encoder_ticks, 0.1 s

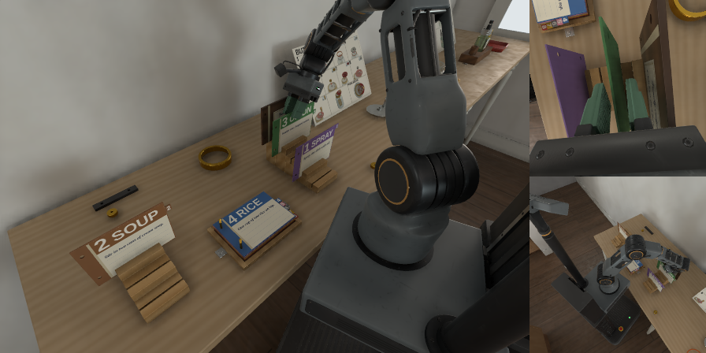R joints 48 29 101 28 68 -134, 398 -259 1044, 16 47 -87, 94 -33 0, 22. Torso joints 575. Base. Camera 134 418 1445, 35 -65 -67, -89 -46 -1
2599,2376,3198,2364,2826,528,22,575,0,0,2048

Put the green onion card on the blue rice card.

2599,2376,3198,2364,2826,528,0,575,0,0,2048
